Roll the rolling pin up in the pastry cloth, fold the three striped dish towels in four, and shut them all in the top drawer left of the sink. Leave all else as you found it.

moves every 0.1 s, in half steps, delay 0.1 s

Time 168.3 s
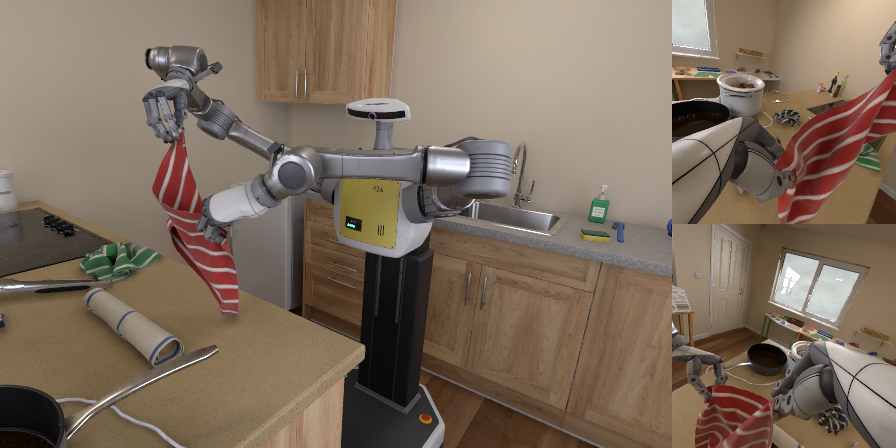C517 R409518478522593471455484412000t517542636i526555636m507554636r489551631e403513592 L442560445467572561586497550000t518454632i525440635m507441634r489444632e570524433

R475524510499506492500t502520493 L523466486485486490500t500492497
R475524510498506493500t502520493 L523468486487486491500t500492497
R477526509498508493500t502520493 L523468486488486490500t500492497
R478526507498508493500t502520493 L522468484486486488500t500492497
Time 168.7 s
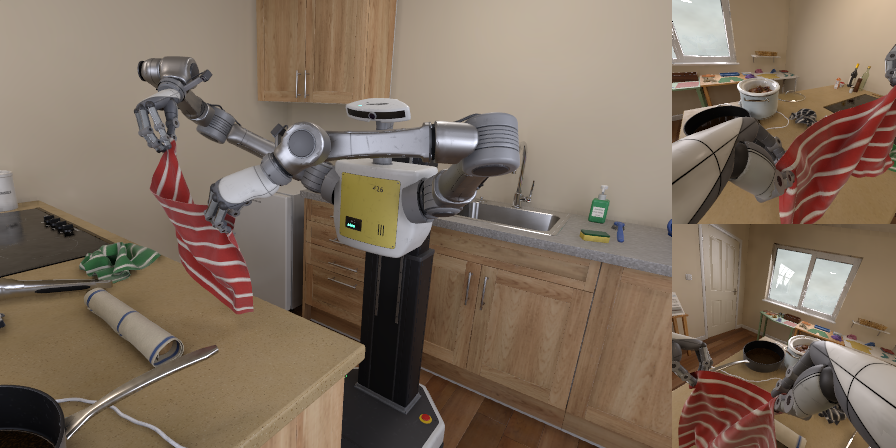C517 R403523479526591469450486415000t517542636i526555636m507554636r489551631e401517595 L447553440467580550580497560000t518454632i525440635m507441634r489444632e574513438

R478528507498506493500t502520493 L523468486485486490500t500492497
R478528507499506492500t502520493 L522468487487486491500t500492497
R478530507499506492500t502520493 L522468487487484491500t500492497
R478530507498506493500t502520493 L523468486486484488500t500492497
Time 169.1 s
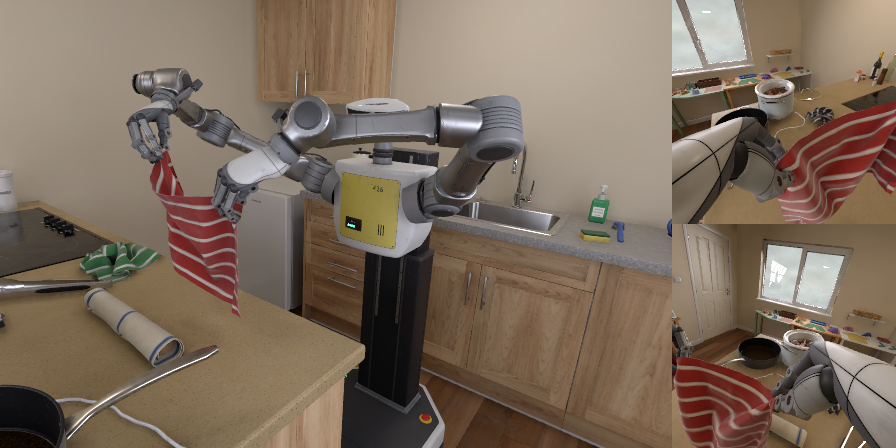C517 R398530481530589467445488417000t517542636i526555636m507554636r489551631e399520599 L451547437468587538573497568000t518454632i525440635m507441634r489444632e576506441

R481532507498508493500t502520493 L522468487486486488500t500492497e496468520
R481530507497508492500t502520493 L522468487485486490500t500492497e494470522
R479530506498506493500t502520493e495514509 L522470487487486491500t500492497e493474520
R485526505500504494500t502520493 L516476490491488492500t500492497
